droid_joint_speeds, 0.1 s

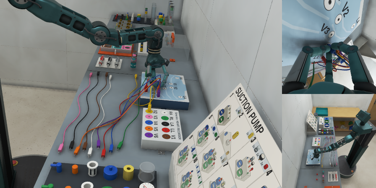R joints -3 56 42 -3 -97 91, 654 -73 65, 3 -68 -74, 0 -74 68, 9, tips 0 -5 147, 14 8 151, -15 9 150. Torso joints 628. Base. Camera 242 -1289 705, 23 85 -48, 97 -22 9

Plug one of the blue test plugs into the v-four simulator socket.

[-0.05, 0.03, 0.03, 0.00, -0.06, 0.05, 0.91, 0.000, -0.012, 0.008, 0.010, 0.005, -0.004, 0.000, 0.000, 0.000, 0.000, 0.000, 0.000, 0.00]
